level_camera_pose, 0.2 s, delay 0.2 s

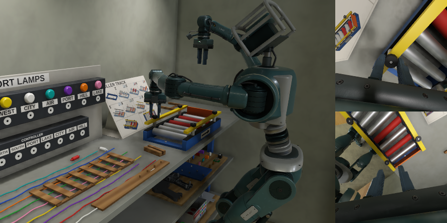R 191 158 1593, 0 100 0, -56 0 83, 32. L -50 432 1472, -1 100 0, 100 1 -9, 27. Base. Camera 1365, 1 27 96, 100 -4 0
R548540648500600500444500583032 L487608618499600500600501491027 B500500500

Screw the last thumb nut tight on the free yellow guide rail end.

R548540648501600501444500583032 L487608618500600500566500425015
